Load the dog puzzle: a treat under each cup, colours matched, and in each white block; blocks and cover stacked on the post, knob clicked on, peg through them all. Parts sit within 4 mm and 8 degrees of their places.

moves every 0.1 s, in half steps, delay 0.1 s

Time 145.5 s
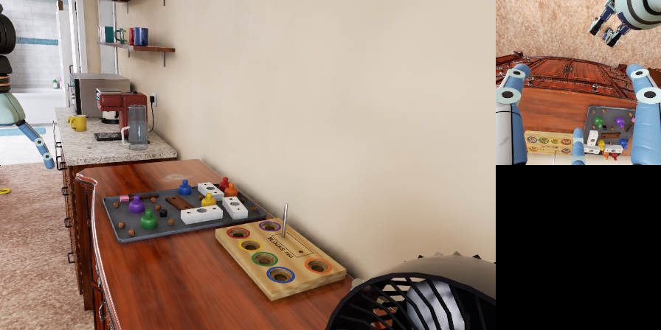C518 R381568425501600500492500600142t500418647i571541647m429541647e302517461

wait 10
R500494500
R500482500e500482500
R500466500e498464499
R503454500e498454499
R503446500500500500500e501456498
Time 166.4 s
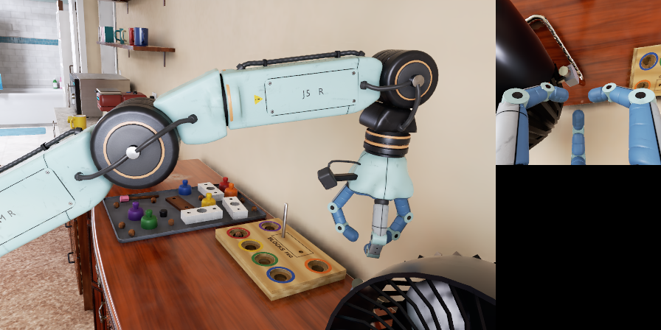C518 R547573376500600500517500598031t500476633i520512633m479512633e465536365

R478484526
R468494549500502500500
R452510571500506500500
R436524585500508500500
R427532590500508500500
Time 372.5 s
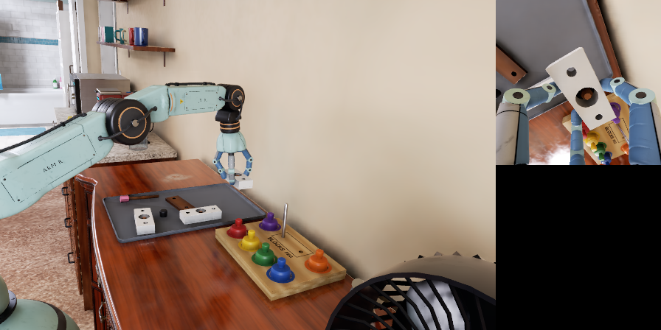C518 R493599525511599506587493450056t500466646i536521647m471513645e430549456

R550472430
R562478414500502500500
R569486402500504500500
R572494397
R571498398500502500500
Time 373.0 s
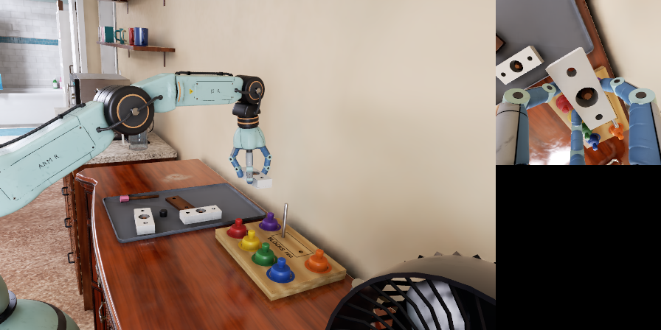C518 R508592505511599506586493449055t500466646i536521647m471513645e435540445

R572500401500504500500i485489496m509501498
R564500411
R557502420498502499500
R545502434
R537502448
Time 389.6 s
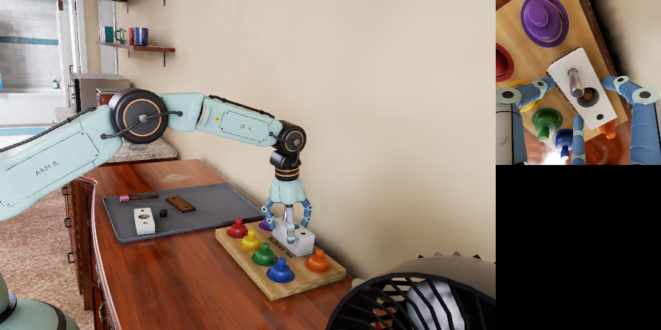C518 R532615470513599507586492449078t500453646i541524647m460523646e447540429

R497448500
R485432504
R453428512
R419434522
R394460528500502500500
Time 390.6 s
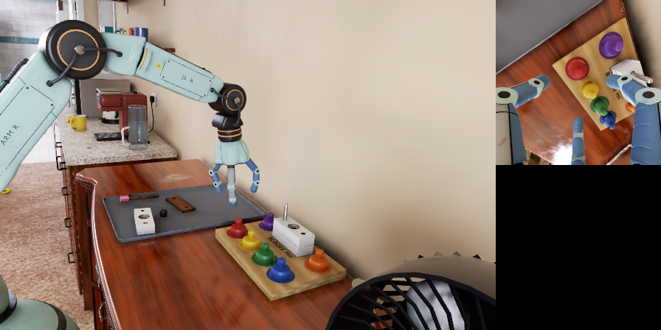C518 R492596480514599506583492445089t500447646i546526647m454526646e418512428

R376498532500508503500
R379500532499508502500
R379500532500506500500
R379500532502506501500
R376498532500506503500
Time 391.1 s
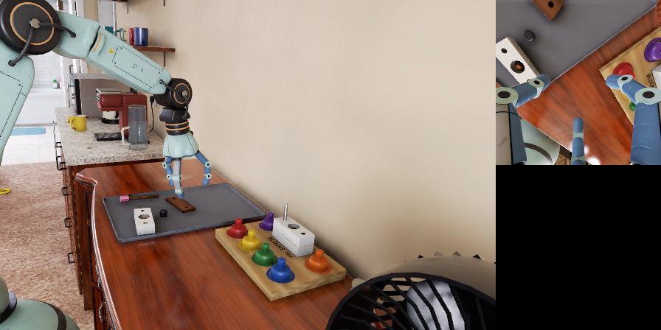C518 R458596489515599506579492440089t500447646i546526647m454526646e398503427

R379504532499506502500
R388528529
R405552524500504503500
R439572514
R472578507
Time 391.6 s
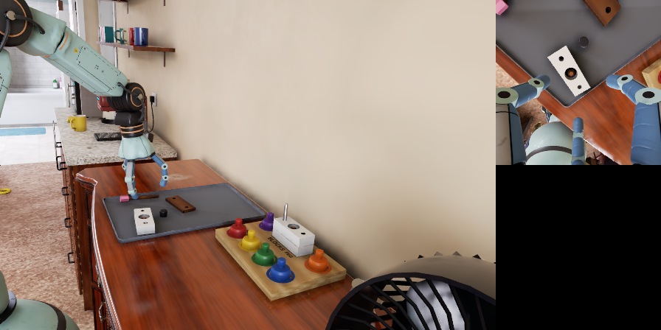C518 R429604496514599505576492436089t500447646i546526647m454526646e384500426

R492564501
R497544500
R500522500
hold
hold
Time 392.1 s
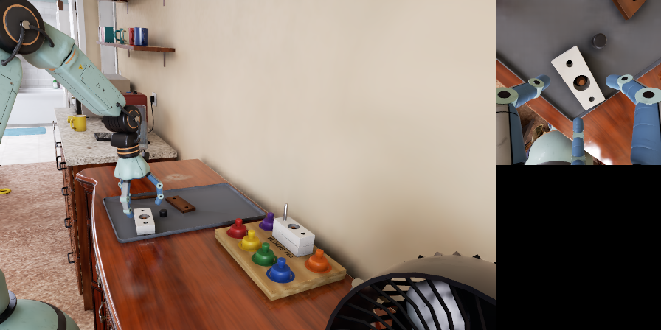C518 R427616497514599505576493436089t500447646i546526647m454526646e386503433

hold
R500516500
R500532500
R500540503
R500540503
R500534503501500498500
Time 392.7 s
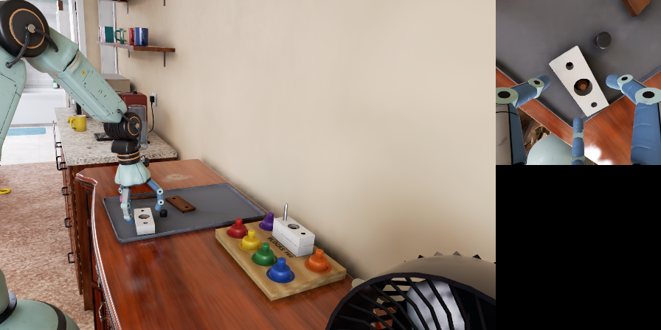C518 R427622497513599505576493436089t500447646i546526647m454526646e387505436

R500524500
R500512500
R500504500
hold
hold
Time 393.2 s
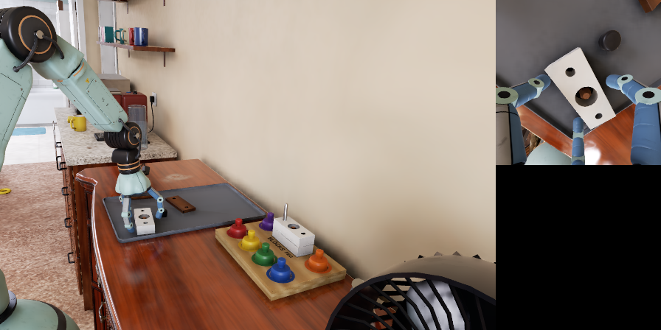C518 R427628498514599505576493436089t500447646i546526647m454526646e388507439

Rt500513500i490494500m511494500
hold
Rt500512500i490494500m511494500
Rt500511500i490494500m510494500
Rt500505500i499499500m504498500
Rt500502500i495497499m504498499
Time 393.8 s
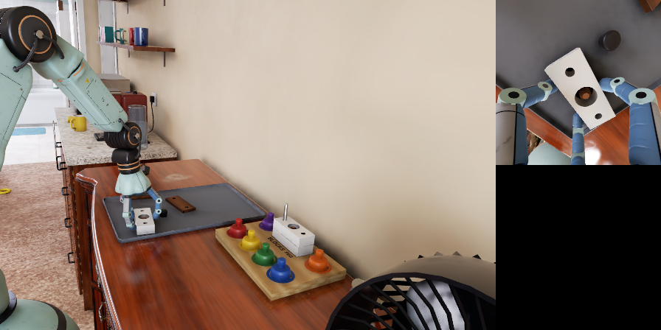C518 R427628498514599505576493436064t500461646i536521647m466519647e388507439

Rt500504499i489493497m508497498
Rt500507498i485491496m510495497
Rm510496497
Rt500510497i484490496m512496497
Rm511498498
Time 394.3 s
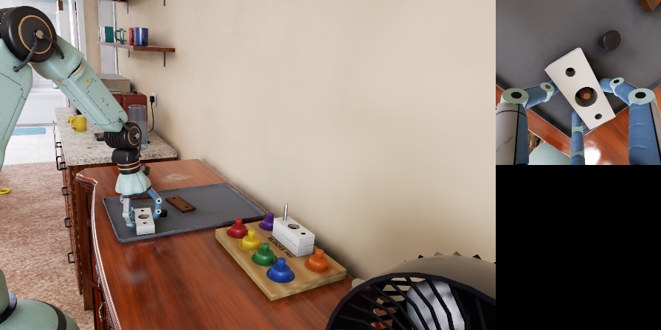C518 R427628498514599505576493436059t500463646i535521647m469515646e388507439

Rt500509498i485490496m511499498
R500498500499500502500
R500494500498500503500m511500498
R500488500
R500480500500500503500
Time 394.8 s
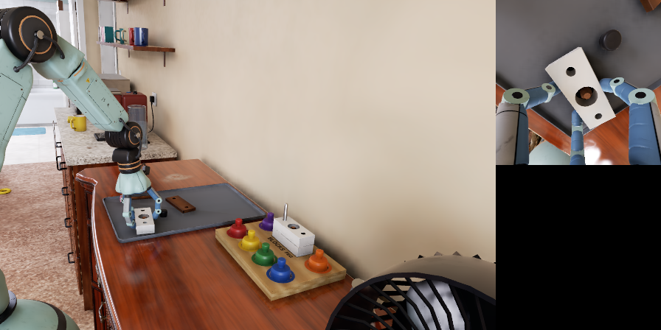C518 R427627497513599505576493436057t500465646i536521647m470515646e389507439

R502470501
R504458501500500500500
R512450497t500507498i485489496m511501497
R525446494
R543448490
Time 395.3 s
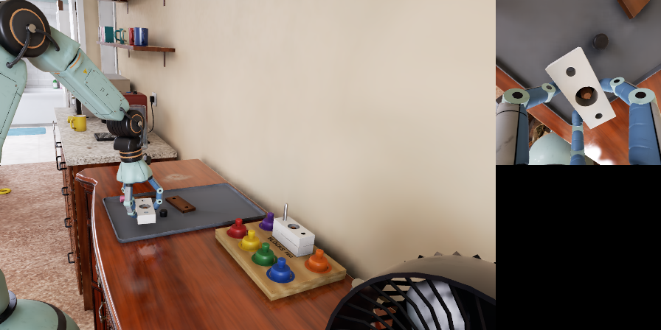C518 R428618497512599505577494436057t500466646i536521647m470516646e387504434

R562452484i483491496m510495497
R581458478500498500500
R599464474500496500500
R612472471500496500500
R616480469498496499500m510499498
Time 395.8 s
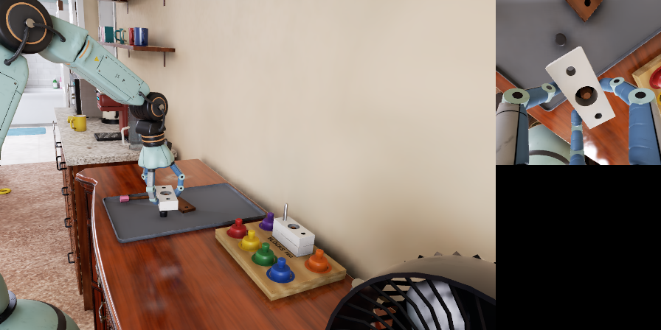C518 R447605492511599505578494437056t500466646i536521647m471513645e393503429

R618482469500496497500
R617484470501494498500
R614484471501494498500
R616484469500494497500
R616484469500494497500i484489496m510500497
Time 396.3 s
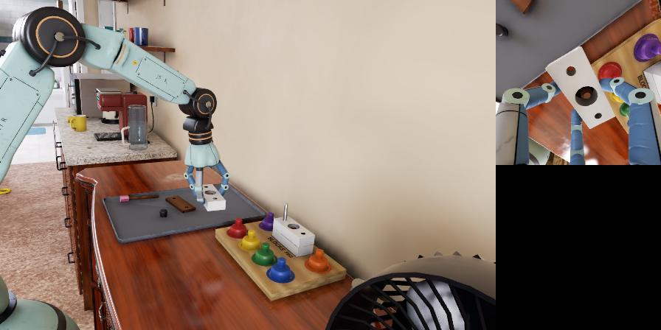C518 R479600484511599506580494441056t500466646i536521647m471513646e410508429

R616484469500494500500
R613484470500496500500
R612484471500496497500
R603486472500496497500i484490496m510501498
R591488476501496498500
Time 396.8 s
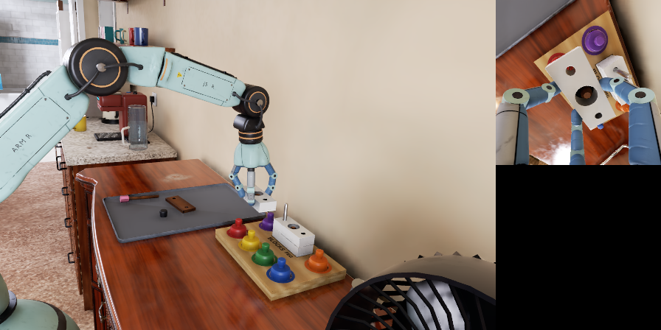C518 R510595476511599506583494445055t500466646i537520647m472513645e430520429

R577490480
R564494485
R547498488
R532502491
R518502496
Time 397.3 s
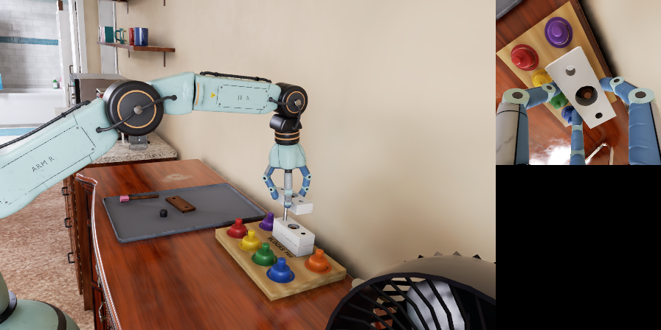C518 R530593470511599507584494447056t500466646i537520647m472514645e446537428

hold
hold
hold
R500500500
R500502500500498500500
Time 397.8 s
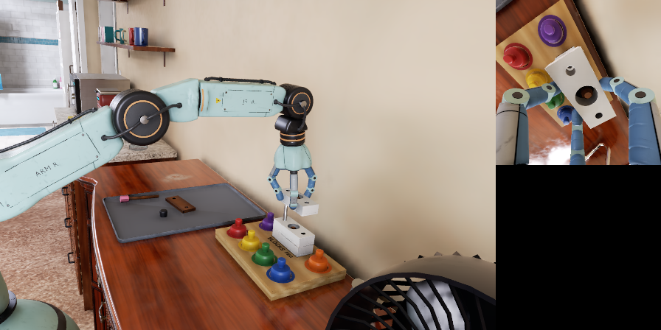C518 R532594470512599507584494447056t500466646i537520647m472514645e448540428

R498510499500498497500i484489496m510502498
R498516499501498496500
R498518499i483491496m509497498
R498518499
R500510500
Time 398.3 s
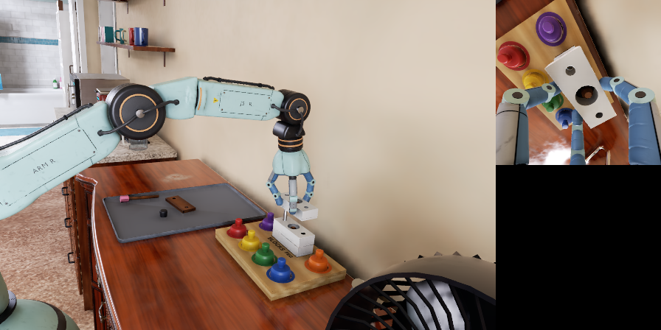C518 R532597470513599507585492448056t500466646i537520647m472514646e446538428

hold
R500500500
hold
R500502500
R500518500498498499500i484490496m510500497
R500534500
R500536500
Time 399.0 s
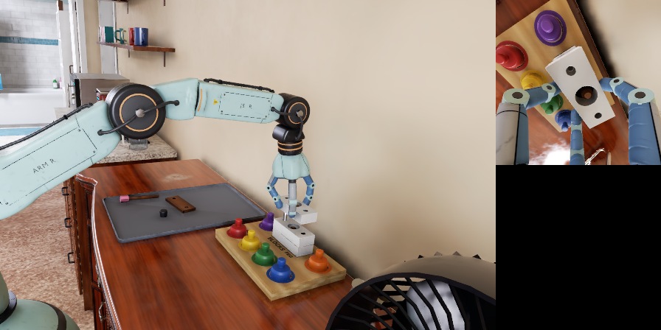C518 R532600470514599507585492448055t500466646i536521647m471513646e446537428

R500534500
R500526500499498502500
R500518500
hold
hold
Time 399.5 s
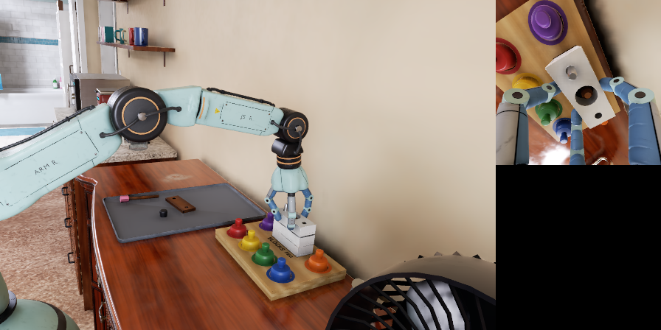C518 R532608470513599506586492449055t500466646i537520647m472513645e447539429

hold
hold
R500500500t500504499i492495498m505500499
Rt500499500i499500500m500500501
Rt500498500i502501500m498501500
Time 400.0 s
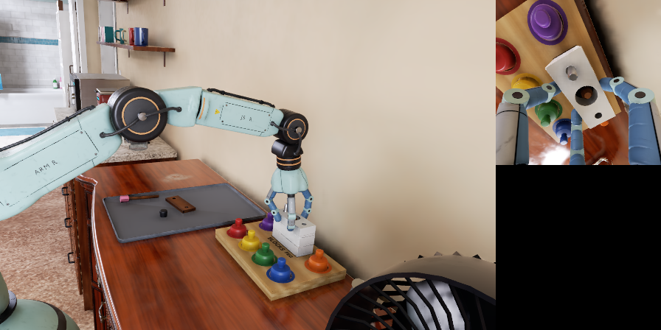C518 R532608470513599506586492449055t500466646i537520647m472513645e446539429

Rt500496500i503502500m497502500
Rt500489501i507504500m489508500
Rt500489501i507504500m489509501
Ri502502500
Ri497499499m497504500
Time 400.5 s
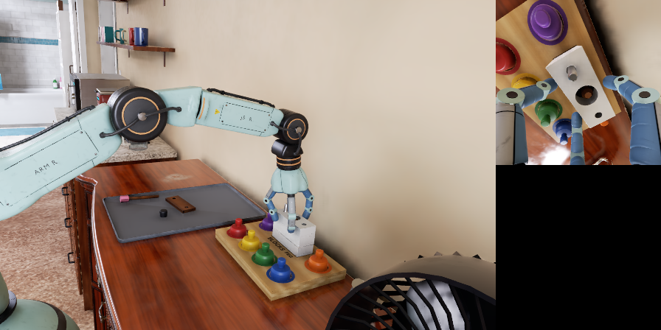C518 R532608470513599506586492449075t500456646i543525647m463519646e446539429

Rm499502500
hold
hold
R500488500t500494500i505503500m495504500
R499474502
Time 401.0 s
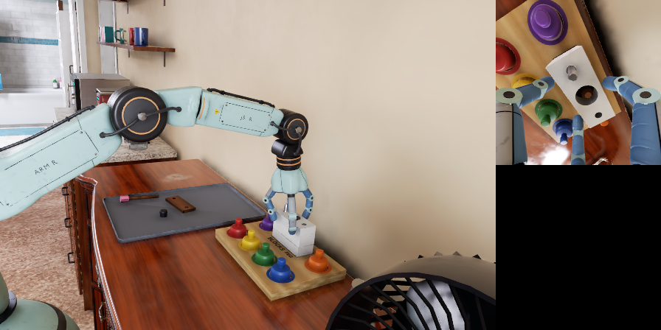C518 R532608470513599506586492449078t500453647i541524646m459523647e446539429

R490454507
R477444518m498501500
R449450542
R420466563499498502500
R405482574498496503500
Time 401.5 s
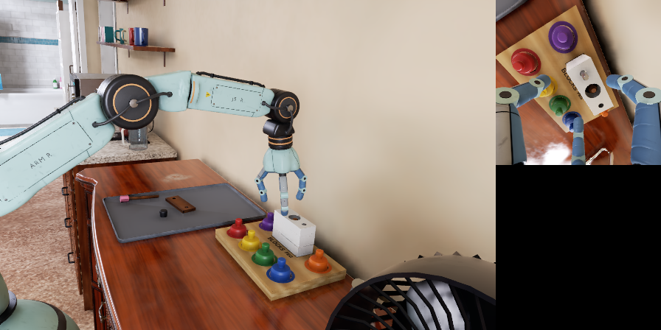C518 R524596476513599506586492450089t500447647i546526646m455526647e442534430

R401494576498494503500
R401500578496494505500
R402500577498494506500
R404500575498494506500
R401500576498494506500
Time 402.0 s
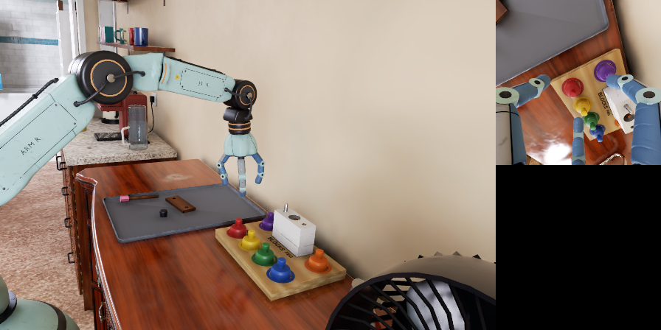C518 R497595497510599504589493454089t500447647i546526646m455526647e426524439

R402500577498494506500
R404500575498494506500
R402500577498494506500
R404500575498494506500
R404502575499494504500
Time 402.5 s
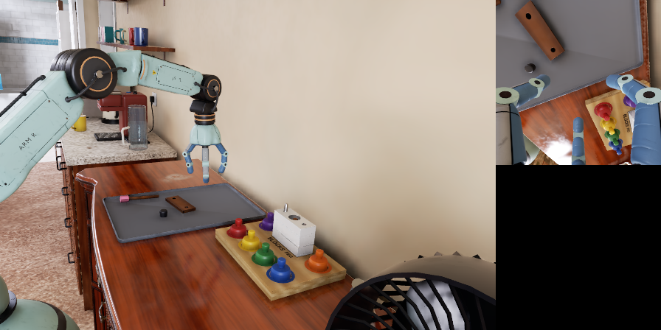C518 R470595518505600502591496460089t500447647i546526646m455526647e415524448

R405512574499496504500
R418540563499496504500
R434570551
R463584530
R484580511
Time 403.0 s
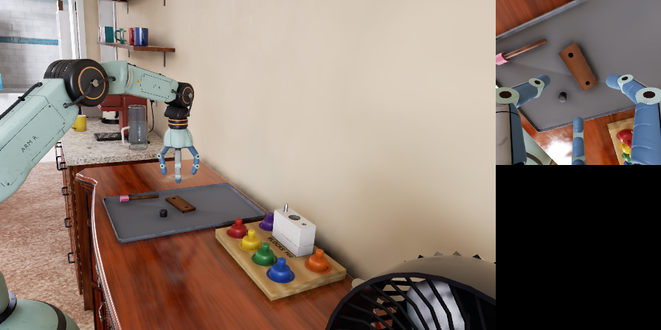C518 R448606535502600501593499463089t500447647i546526646m455526647e406530458

R497562500
R501542498
R501520498
hold
hold
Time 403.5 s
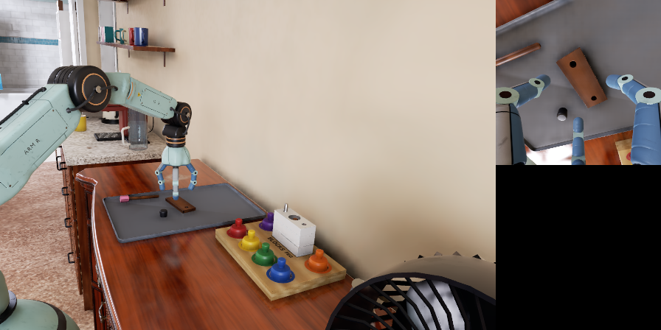C518 R447618535502600501593499463089t500447647i546526646m455526647e406533461

hold
hold
R502516501
R501534498499500502500
R501542498
R501538498
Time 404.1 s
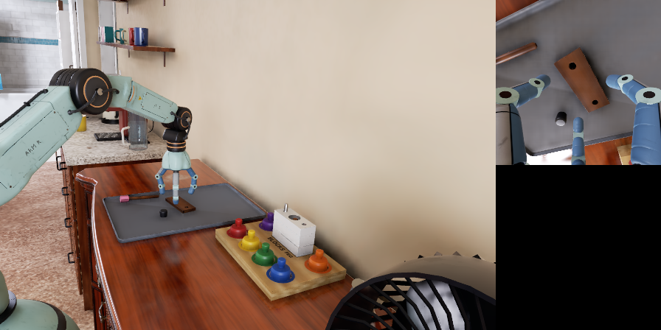C518 R447622535501600501593499463089t500447647i546526646m455526647e407535462

R501532498
R501524498
R501514498
hold
hold
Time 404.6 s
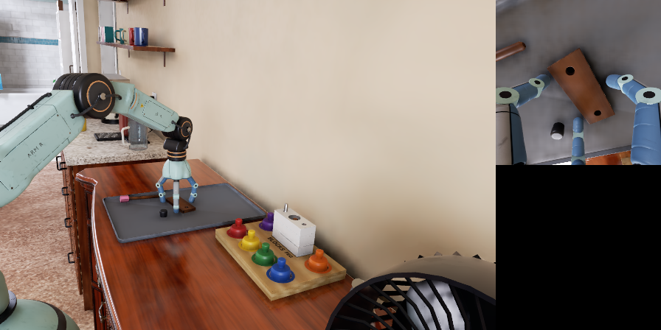C518 R448629535501600501593499463089t500447647i546526646m455526646e408537463

Rt500512500i489494500m510494500
hold
Rt500512500i489494500m510494500
Rt500512500i490494500m510494500
Rt500511500i494496500m510494500
Rt500501499i497498499m502500499
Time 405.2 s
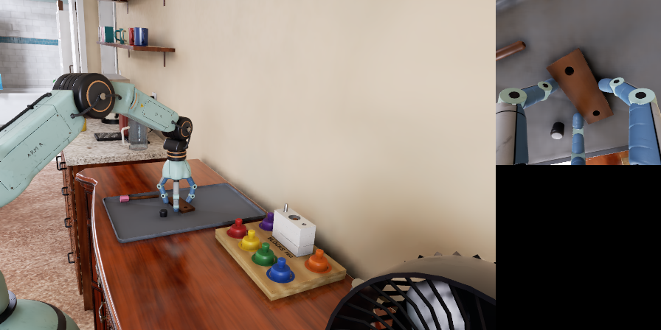C518 R448629535501600501593499463065t500461647i535521647m464520647e408537463

Rt500502498i491494497m505499498
Rt500506497i485490495m509498497
R500494500t500508498i485490496m511498498
R500482500i486492496
R500462500i487492497m509500499
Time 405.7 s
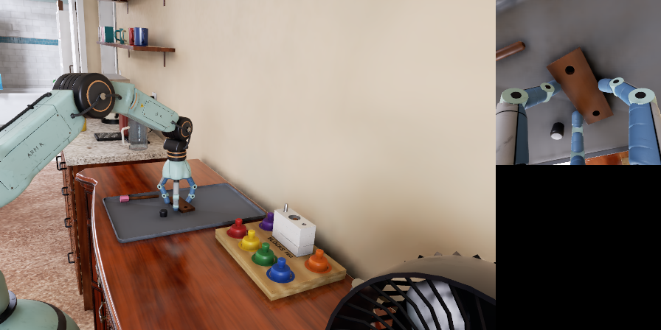C518 R448629535501600501593499463059t500464646i535520646m468517645e408537463

R502442501t500506499
R504420498m509501498
R513398492
R534402475
R560426453
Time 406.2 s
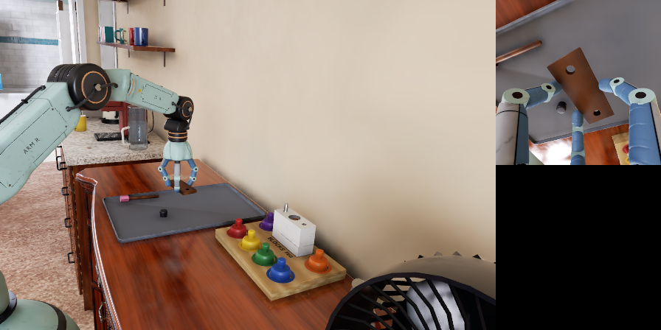C518 R449610534501600501593499463058t500465646i536521646m469517646e407531459

R582454437500502500500m509502498
R593476430501504498500
R595492426500506497500
R595494426500508497500m507496498
R595494426502508497500
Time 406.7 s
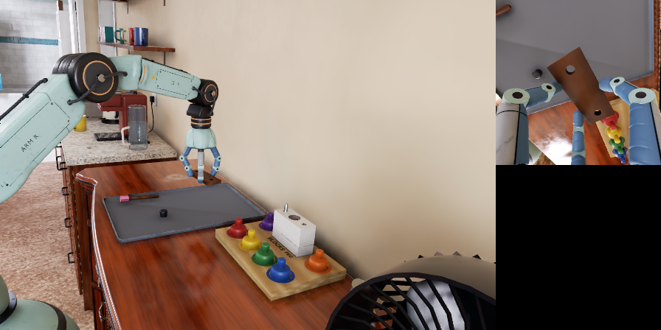C518 R471598517502600502592499460058t500465646i536521647m470518646e415526450

R596492425502506497500
R595492426501506496500
R594494428501508496500t500506498m508500498
R595494426501508496500
R596494425501508498500
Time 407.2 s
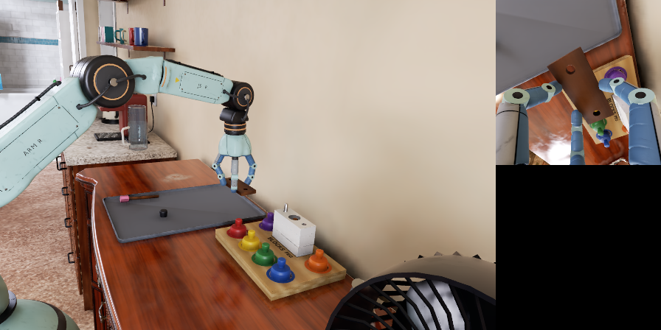C518 R497596497505600503589497454057t500466646i536521647m470514645e428527440

R595494426501506498500i486491497m508501499
R594494428501506496500
R588494433501506496500
R573496442
R555502456500502497500t500504499i486490496m508502498
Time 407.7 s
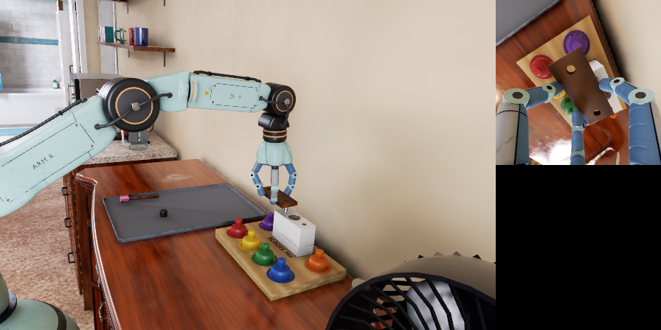C518 R523595477507600504586496448056t500466645i536521647m470515645e443537432

R538506473
R521506486500502500500
hold
R501500498
hold
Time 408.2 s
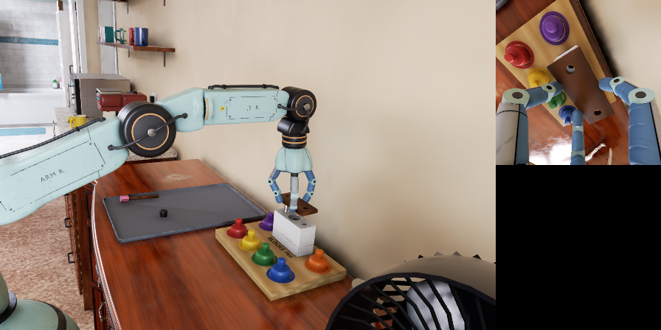C518 R532595470508600504585496447056t500466646i537520647m471516645e450546429

hold
R500510500
R500520500
R500522500t500505499m507503499
R500518500
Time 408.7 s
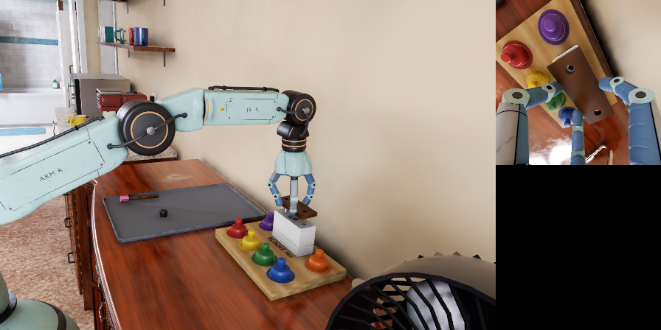C518 R532598470508600504585496447056t500466646i537520647m471516645e450545429

R500510500i485492497m506498499
hold
hold
R500508500499500502500
R500516500498500503500
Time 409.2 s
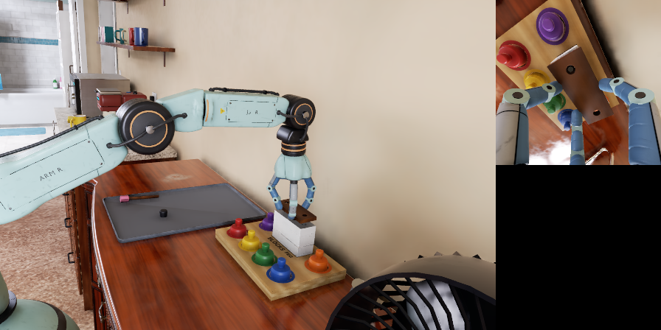C518 R532600470508600504585496447056t500466646i536521647m470514645e450545429

R500518500499500504500
R500516500499500504500
Ri487491496m508501498
hold
hold
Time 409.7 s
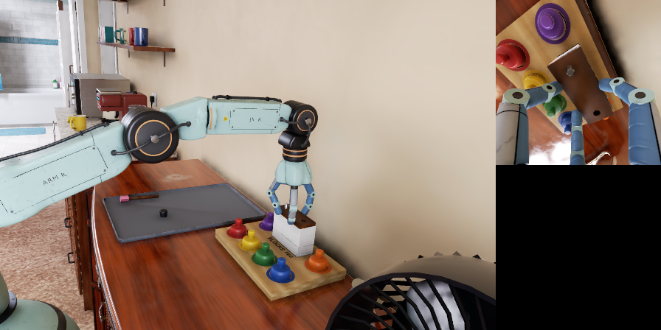C518 R532604470505600503585498447056t500466646i536521647m470514645e452549430

Rt500503499i493495498m504500499
Rt500501500i499500500m499500500
Rt500498500i501501500m498501500
Rt500495500i503502500m496502500
Rt500488500i507504500m490507501
Rt500489501i507504500m490508501
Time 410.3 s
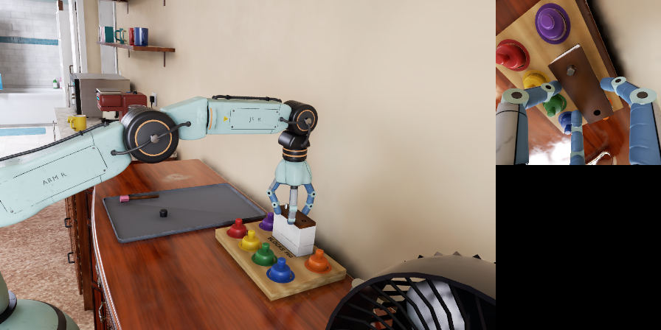C518 R532604470505600503585498447061t500464646i538522647m469515645e452549430

Ri502501500m493506501
Ri498499500
hold
Rm500501500
hold
hold
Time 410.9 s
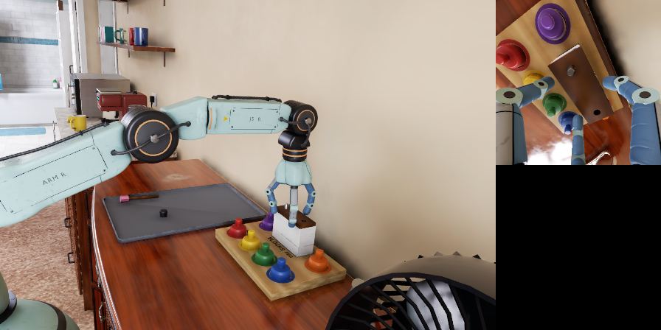C518 R532604470505600503585498447078t500453647i541524647m459523646e452549430

R497488500t500512500i490494500m510494500
R494472501
R479458512t500512500i489494500m510494500
R456452525t500511500i489494500m511494500
R423462540501498498500t500504499i496498499m504498499
